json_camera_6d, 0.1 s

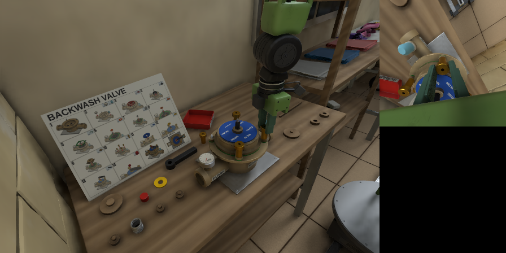R 237 11 626, 11 81 57, 28 53 -80, 28. Base. Camera 529, -11 -81 -57
{"arm": {"position": [0.237, 0.011, 0.626], "rotation": [0.953, -0.250, 0.171, 0.282, 0.529, -0.800], "gripper": 0.028}, "base": [0.000, 0.000, 0.000]}

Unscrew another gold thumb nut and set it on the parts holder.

{"arm": {"position": [0.237, 0.010, 0.626], "rotation": [0.954, -0.247, 0.169, 0.279, 0.530, -0.801], "gripper": 0.013}, "base": [0.000, 0.000, 0.000]}
